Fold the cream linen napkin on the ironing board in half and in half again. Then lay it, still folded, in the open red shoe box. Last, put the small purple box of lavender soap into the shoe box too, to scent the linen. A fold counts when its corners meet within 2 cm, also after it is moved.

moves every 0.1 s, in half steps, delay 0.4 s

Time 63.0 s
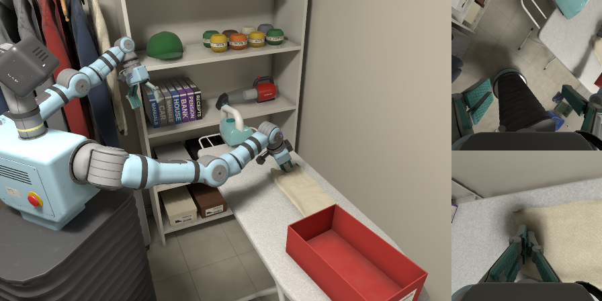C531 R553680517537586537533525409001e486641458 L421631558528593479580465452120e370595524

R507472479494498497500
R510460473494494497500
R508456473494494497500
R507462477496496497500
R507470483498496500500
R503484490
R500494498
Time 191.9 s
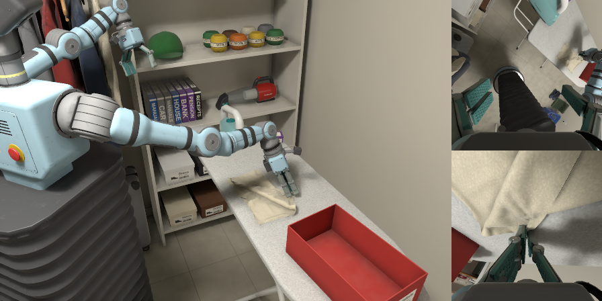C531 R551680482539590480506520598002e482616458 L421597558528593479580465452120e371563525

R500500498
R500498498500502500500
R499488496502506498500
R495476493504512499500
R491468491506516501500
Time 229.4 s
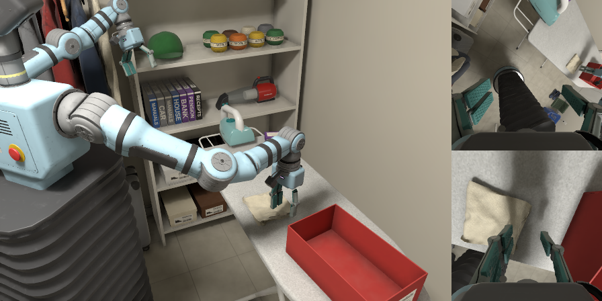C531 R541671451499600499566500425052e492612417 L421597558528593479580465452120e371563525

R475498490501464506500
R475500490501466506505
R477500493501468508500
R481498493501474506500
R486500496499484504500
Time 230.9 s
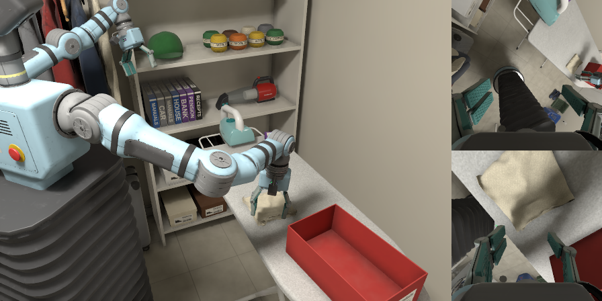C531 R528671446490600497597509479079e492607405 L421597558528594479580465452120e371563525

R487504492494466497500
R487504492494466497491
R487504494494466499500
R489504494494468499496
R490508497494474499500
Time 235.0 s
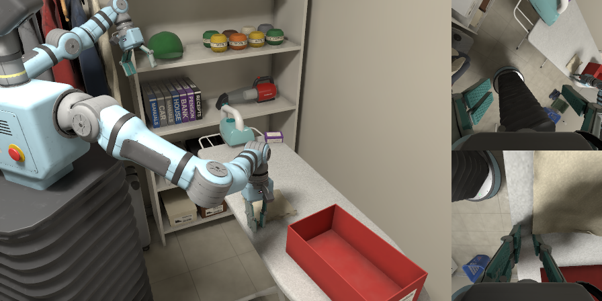C531 R519680443501599485593504535022e489611401 L421597558528594479580465452120e371563525

R500504500
R500500500
R501486496
R503470494500500500511
R507468497500506500500
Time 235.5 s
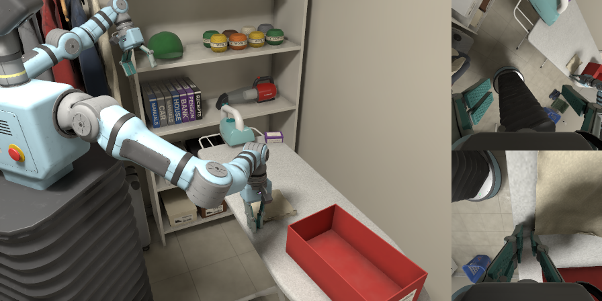C531 R518681443501599485593504535014e488611401 L421597558528594479580465452120e371563525

R510476501500512498529
R513484506501518496500
R517490509501522496531
R519494511503522496500
R517496511501520496514
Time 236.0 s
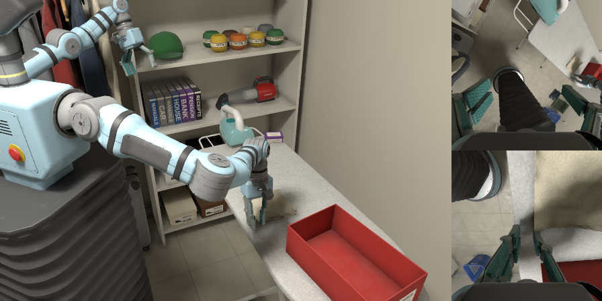C531 R519677443502599485594504535024e491605400 L421597558528594479580465452120e371563525

R511496508501514496500
R505498505501508496500
R502498502500504498500
hold
hold
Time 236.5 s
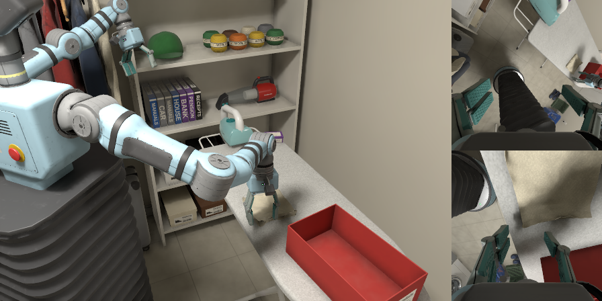C531 R523673445502599486599501516070e491608403 L421597558528594479580465452120e371563525

hold
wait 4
R500500500500506498500
R502498500500510498500
R502498502502514498500
R501498504502518498496
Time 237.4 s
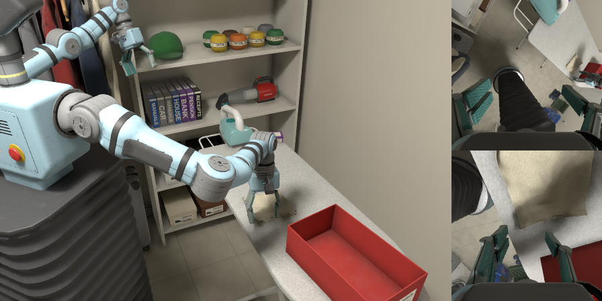C531 R524673445502599486599499512069e490609403 L421597558528594479580465452120e371563525

R503498505503524496500
R505496507503532496493
R505496507503536496500
R505496507503536496500
R505496507503538494500
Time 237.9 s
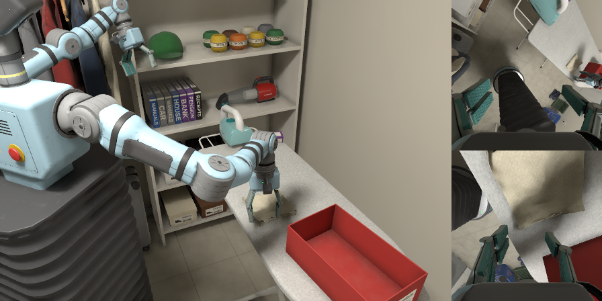C531 R525673446502599487600498501069e491609404 L421597558528594479580465452120e371563525

R505496507503538494495
R505496507503536496500
R505496507503536496500
R507496507503538496497
R507496507503536496494
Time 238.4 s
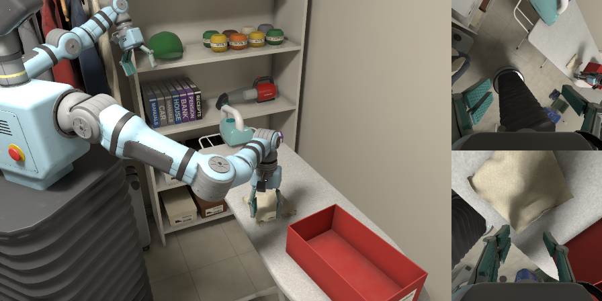C531 R526672448502599489595494469062e491610405 L421597558528594479580465452120e371563525

R505494507503536496500
R503496507503538496500
R505496507503538496500
R505498507505536497495
R505500507505536497500
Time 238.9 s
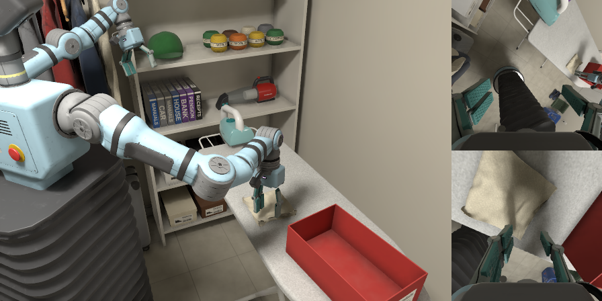C531 R528671450502600490578493438051e491611407 L421597558528594479580465452120e371563525

R503502505503536496496
R503510505506530499500
R505522505510524501500
R504532503510514501500
R502536502508504501500
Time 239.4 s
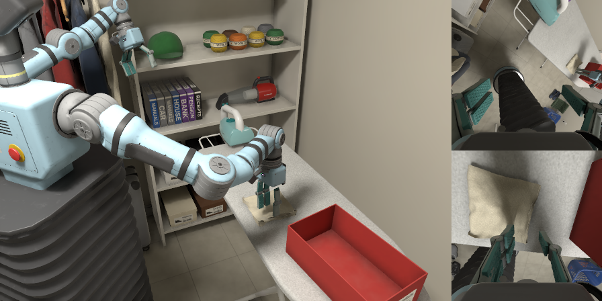C531 R529670451502600493551493414046e491612409 L421597558528594479580465452120e371563525

R500534500
R500528500502500498497
R500516500500500498500
hold
hold
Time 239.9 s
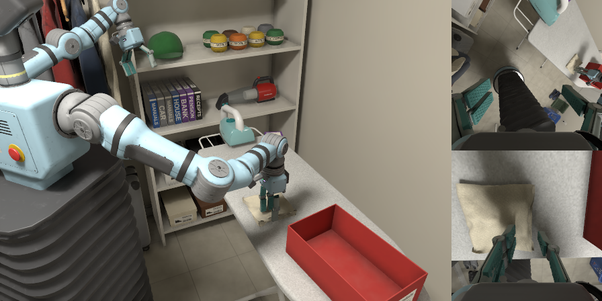C531 R530677452500600499535499406042e490614409 L421597558528594479580465452120e371563525

hold
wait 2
R498502502508500503500
R497502506513500506493
R497502508512500504500
R497502508506500503488
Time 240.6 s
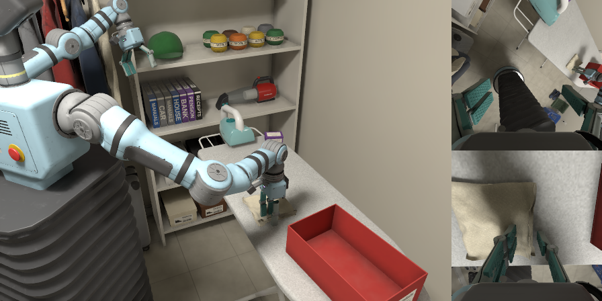C531 R530681452500600500535500406039e489616410 L421597558528594479580465452120e371563525

R497502510504500503500
R497502510504500501490
R496502512
R497502510502500500492
R497504510498500500493
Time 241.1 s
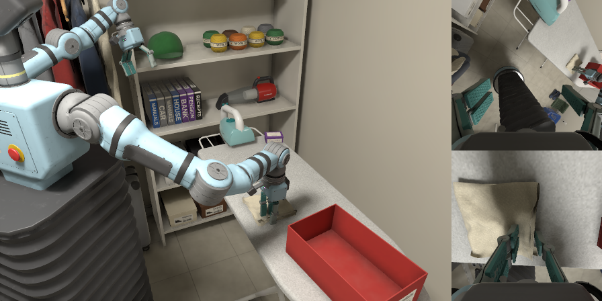C531 R530681453497600507535508407024e489615408 L421597558528594479580465452120e371563525

R497504508496500499500
R497504506494500497500
R497506504492500497500
hold
hold
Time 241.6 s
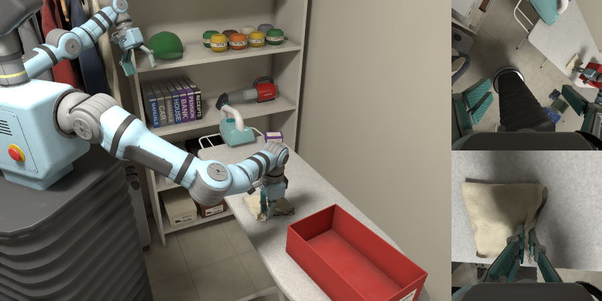C531 R529681456497600509535509407007e488616409 L421597558528594479580465452120e371563525

R500504502
hold
hold
hold
hold
hold
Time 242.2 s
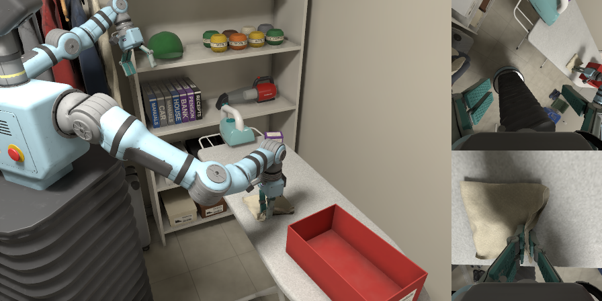C531 R529681457499600504535504406007e488618411 L421597558528594479580465452120e371563525

R497490504
R497476506502500500500
R499470506
R497468504502500500500
R497468504504500503500
R497472504
R498484502
hold
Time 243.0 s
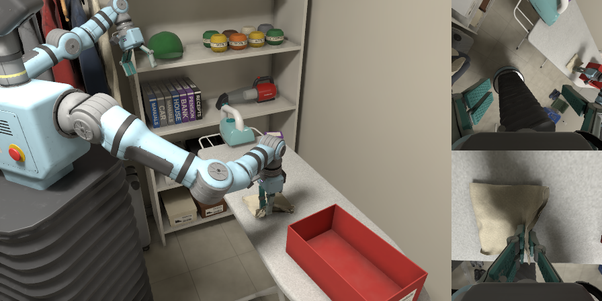C531 R529677458499600505535505406007e489616410 L421597558528594479580465452120e371563525

hold
hold
hold
hold
R500516498496500497500
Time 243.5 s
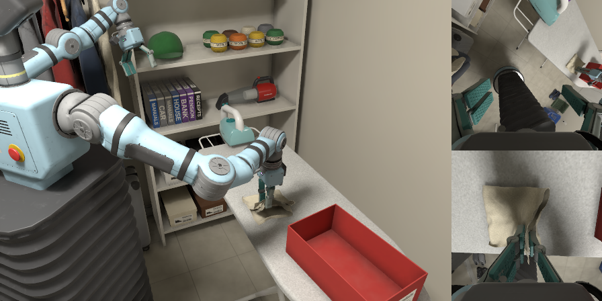C531 R528672458498600506535507407007e491612409 L421597558528594479580465452120e371563525

R503532494492500497500
R503538492490500497500
R503534492492500497507
R503520492494500497500
R501504492498500498513
R501500492
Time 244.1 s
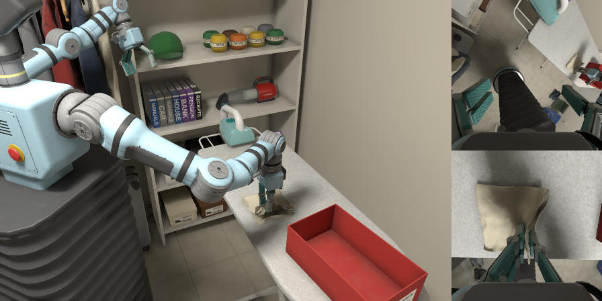C531 R528675458498600504535504406007e489615411 L421597558528594479580465452120e371563525

R503500490500500500512
R503500490
R503500490500500500510
R503500490
R501500492
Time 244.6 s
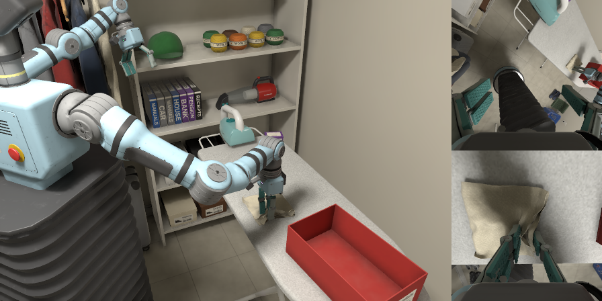C531 R529680456500600500535500406026e488618412 L421597558528593479580465452120e371563525

hold
hold
hold
R508494489
R514488476
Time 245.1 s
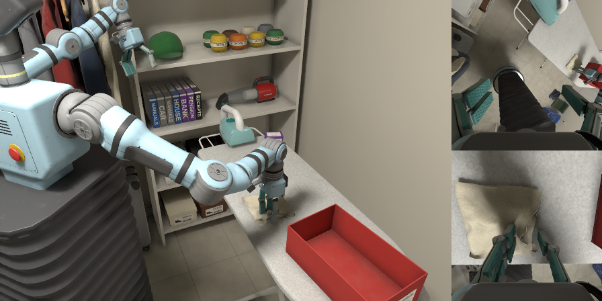C531 R530680453500600500535500406042e489616410 L421597558528594479580465452120e371563525

R515490468
R517490466
R518470474500506500500
R516450488498512500500
R516448502498522500500
R516458513500530500503
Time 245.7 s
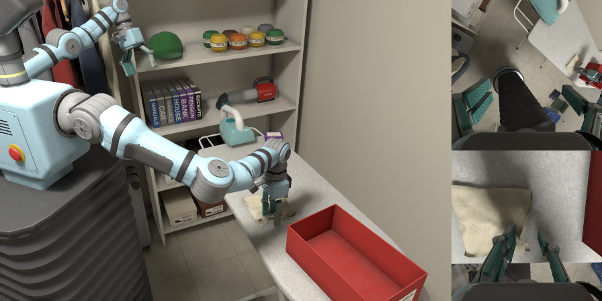C531 R532678449500600500535500406042e490613407 L421597558528593479580465452120e371563525

R513472518500534500500
R511480518500538500500
R513484518500538500500
R513486520500538500503
R513486522500538500500
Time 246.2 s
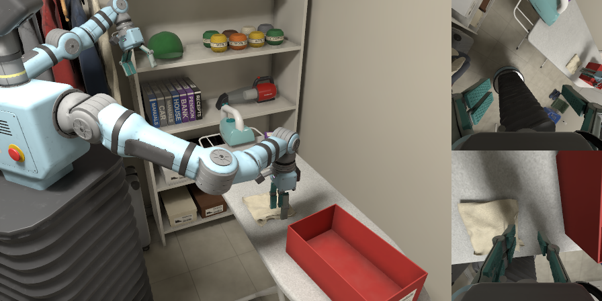C531 R537668447500600500520500402044e493606407 L421597558528594479580465452120e371563525

R513484522500538500500
R513484520498536498500
R511486520498536498504
R511486520500536498500
R513484520500536498500
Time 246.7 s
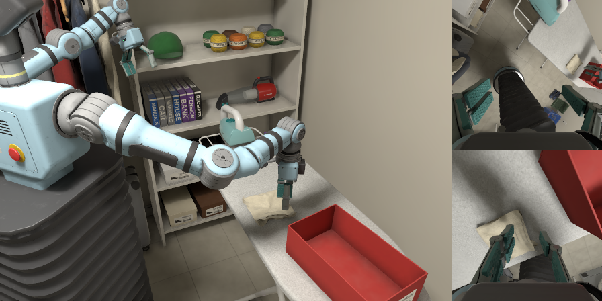C531 R541663452499600500485500401048e493609416 L421597558528594479580465452120e371563525

R513484518500536498500
R513484520500536498503
R513486520500538498500
R513484520500538498500
R513484520500536498500
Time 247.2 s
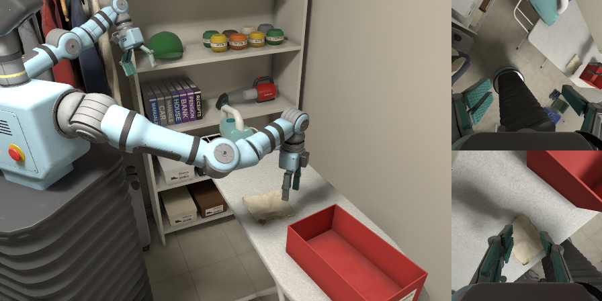C531 R544659457500600500452500412052e494609426 L421597558528594479580465452120e371563525

R513484520501536496503
R513486520501536494500
R513486518503536494500
R511486518503530496500
R508488515503526496500
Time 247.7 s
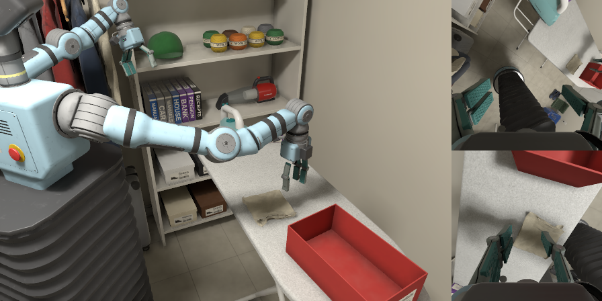C531 R548655463500600500425500434055e495606436 L421597558528594479580465452120e371563525

R505492509501518496500
R503496505500510498500
R502498502
hold
hold
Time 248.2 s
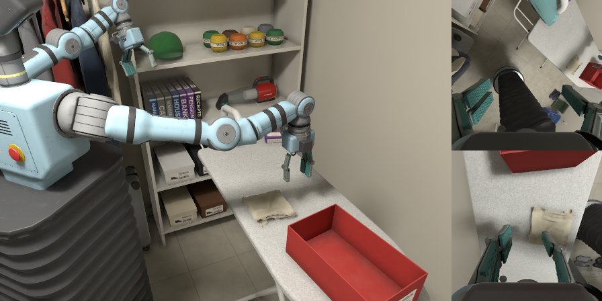C531 R551651468504600501408504460058e495602442 L421597558528594479580465452120e371563525

R500500500
R500510500e500512498 L500510500e500506500
R500526500e500530498 L500526500e500524500
R500542500e500544498 L498542500e500544500
R500546500e500548500 L500548500e500552500
R500544500e500548498 L500544500e500546500
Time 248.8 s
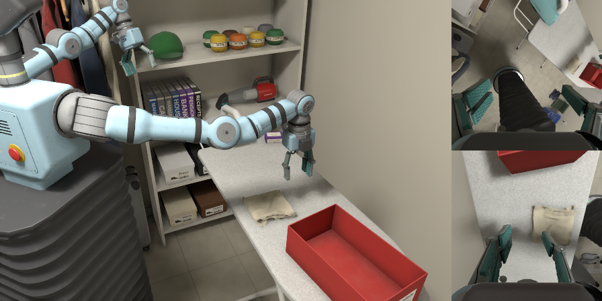C531 R551651468505600501407505464058e495601443 L421597558528594479580465452120e371563525

R500532500e500538498 L498532498e500532498
R500514500 L498516498
R498502500
L498498500
hold
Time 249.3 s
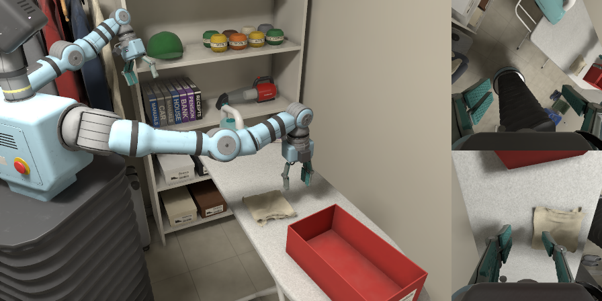C531 R551660468505600501407505464058e495611442 L421606559528594479580465452120e371573525

hold
R483516508499504504493
R465534515499506508482
R461548514497504508500
R466554513499504504489
